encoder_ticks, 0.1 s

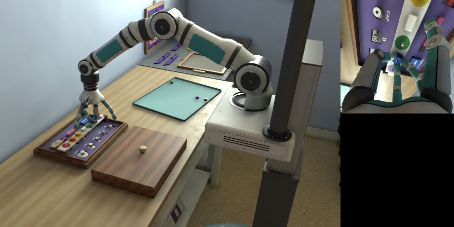R joints -1 61 68 0 52 37, 728 7 66, -1 0 -100, 80 -60 -1, 15, tips 0 -16 146, 89 -29 145, 9 12 146, -10 13 146, -89 -29 145. Torso joints 733. Base. Camera -75 1198 866, 30 -83 -48, -93 -36 4
2042,2738,2816,2050,2643,2470,15,0,-16,146,89,-29,145,9,12,146,-10,13,146,-89,-29,145,733,0,0,2048

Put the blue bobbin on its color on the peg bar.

2042,2738,2817,2050,2643,2470,1,0,-8,142,89,-29,145,5,7,143,-5,7,143,-89,-29,145,733,0,0,2048
